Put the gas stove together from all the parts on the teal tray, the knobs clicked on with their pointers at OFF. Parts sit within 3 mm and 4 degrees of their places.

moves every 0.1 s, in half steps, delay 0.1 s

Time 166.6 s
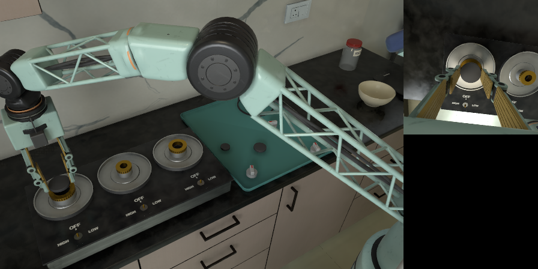C540 R391679415500600500587500550058e505574393

hold
hold
R500508500
R500516500
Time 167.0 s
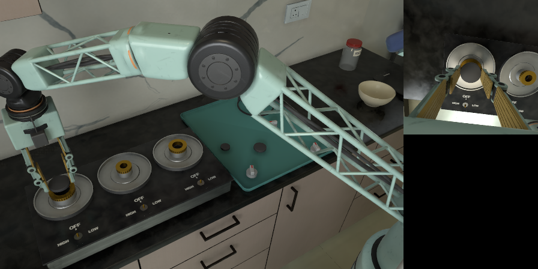C540 R391679415500600500587500550058e505574393

R500518500
R500514500
R500512500
R500512500
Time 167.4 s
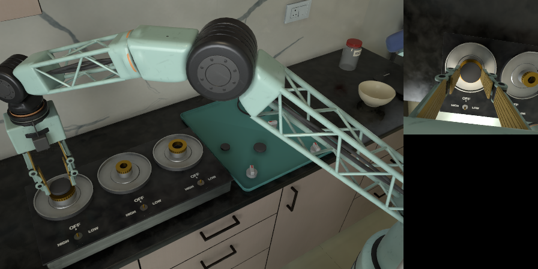C540 R391682415500600500587500550058e504575393

R500508500
hold
hold
R500502500500500500516
hold
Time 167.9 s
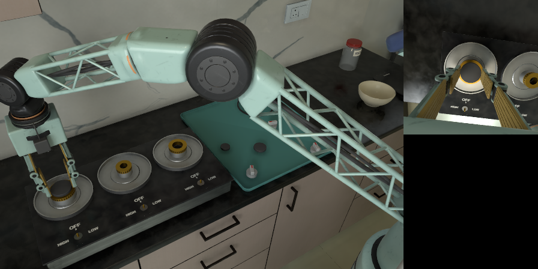C540 R391684415500600500587500550058e504575393

R500500500
hold
hold
hold
